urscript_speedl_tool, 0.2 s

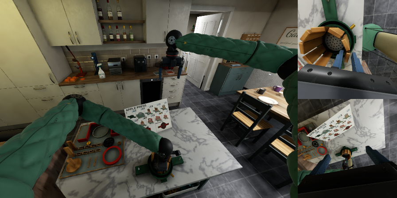R 131 253 623, 0 100 0, 99 0 10, 110. L 73 685 280, 0 100 1, -9 1 -100, 26. Base. Camera 824, 0 56 83, 100 0 0

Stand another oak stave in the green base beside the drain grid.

speedl(in_tool([0.000, 0.000, 0.000, 0.00, 0.00, 0.00]), a=5) # right
rq_move(0) # right
speedl(in_tool([-0.006, -0.004, -0.107, 0.00, 0.00, 0.00]), a=5) # left
rq_move(195) # left
set_base([0.000, 0.000, 0.00])
